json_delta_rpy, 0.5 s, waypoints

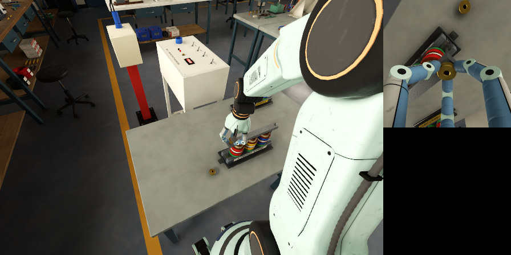R 331 -142 167, 0 1 -100, 96 27 0, 22, tips 0 -19 146, 16 10 146, -16 10 145. Base. Camera 43 178 709, 59 -27 -76, -42 -91 0

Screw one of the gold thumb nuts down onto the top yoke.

{"arm": {"position": {"x": -0.8, "y": 0.2, "z": 1.2}, "rotation": {"roll": -0.2, "pitch": 0.3, "yaw": -63.8}, "grip": 0.06, "thumb": {"thumb_x": 0.0, "thumb_y": 11.7, "thumb_z": -5.7}, "index": {"index_x": -15.4, "index_y": -9.3, "index_z": -9.1}, "middle": {"middle_x": 13.0, "middle_y": -11.9, "middle_z": -8.0}}, "base": {"forward": -0.4, "left": 0.0, "turn_left": 0.0}}
